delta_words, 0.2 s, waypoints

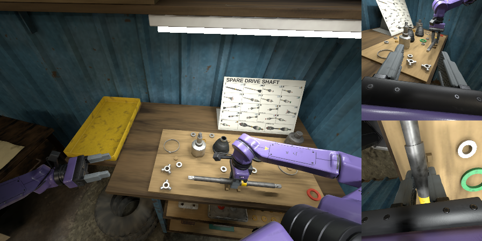R 220 658 294, -1 99 -14, 10 14 99, 25. L -269 523 297, 97 0 25, 25 0 -97, 62. Base. Head -23 45. Camera 713, 0 71 71, 100 0 0

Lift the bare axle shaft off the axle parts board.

R left 22 up 44 away 21 ccw 1 close 23 L left 1 near 1 B500500500 E500500
